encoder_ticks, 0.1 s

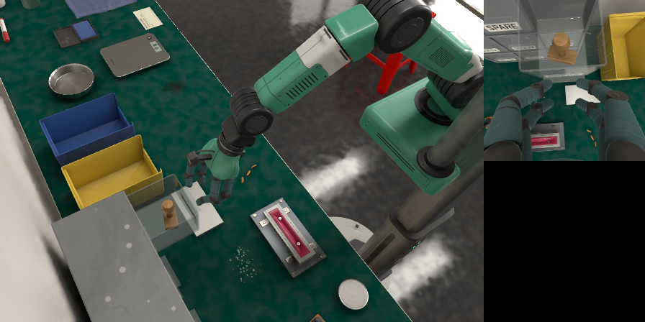R joints -79 47 84 9 24 74, 178 659 268, 2 43 -90, 100 -5 0, 36, tips 18 -26 146, 18 26 147, -18 26 146, -18 -26 147. Torso joints 938. Camera -228 879 1096, 43 -35 -83, -54 -84 7
1155,2584,3004,2151,2318,2889,36,18,-26,146,18,26,147,-18,26,146,-18,-26,147,938

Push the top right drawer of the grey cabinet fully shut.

1151,2608,2951,2138,2346,2904,36,18,-26,146,18,26,147,-18,26,146,-18,-27,147,938
